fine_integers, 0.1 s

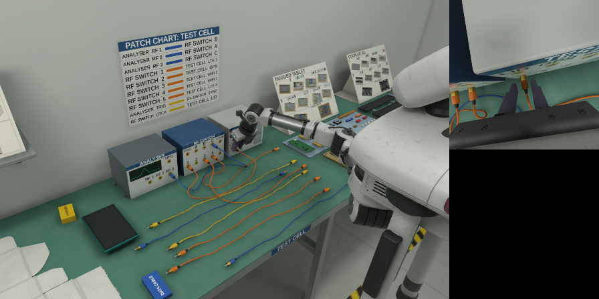R 931 -127 861, 43 0 -90, 0 -100 0, 28. Base. Camera -65 755 1666, 66 -54 -52, -62 -78 2
93117,-12689,86069,30625,68,6909,2788,0,0,0

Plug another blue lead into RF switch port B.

91194,-12993,88035,30422,-1254,6850,3088,-14,5,1
